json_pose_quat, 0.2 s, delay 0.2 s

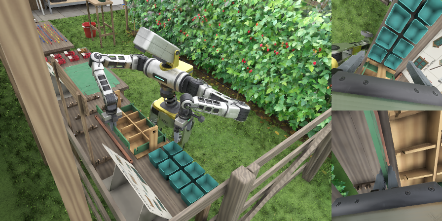R 426 -86 116, 1 0 -100, -98 21 -1, 8. L 290 330 245, 0 0 -100, 100 10 0, 110. Base. Camera 1059 843 1105, -61 -50 -61, -66 75 4
{"right": {"position": [0.426, -0.086, 0.116], "rotation": [0.003, -0.629, 0.778, -0.002], "gripper": 0.008}, "left": {"position": [0.290, 0.330, 0.245], "rotation": [0.002, 0.672, 0.740, -0.001], "gripper": 0.110}, "base": [0.000, 0.000, 0.000]}

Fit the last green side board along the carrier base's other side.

{"right": {"position": [0.377, -0.072, 0.097], "rotation": [0.001, -0.630, 0.777, 0.000], "gripper": 0.000}}
